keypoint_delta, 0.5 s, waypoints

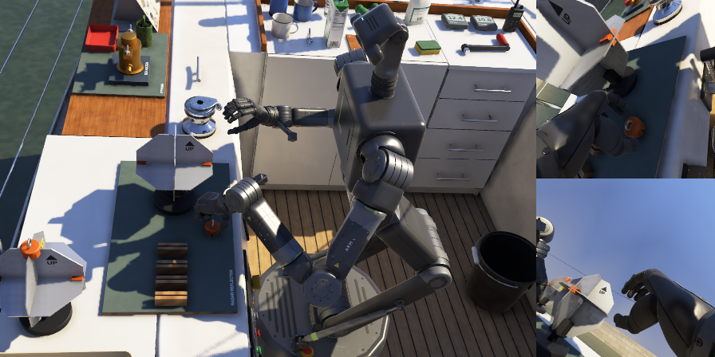R 23 1178 1445, -81 20 -55, -11 -98 -19, 40, tips 15 19 124, 21 74 125, 4 74 125, -13 75 122, -27 76 109. L -8 1305 1166, 0 100 0, 78 0 -62, 51, tips 15 -14 124, 24 -80 125, 7 -81 126, -10 -40 66, -21 -39 60. Base. Camera 1359, 8 69 72, 99 -11 0

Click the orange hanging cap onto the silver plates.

R500500500501504501500496499t500500500i500500500m500500500r500500500l500500500 L500517500504499498497499504t500502500i500500500m500499500r500500500l500500500 B500500500
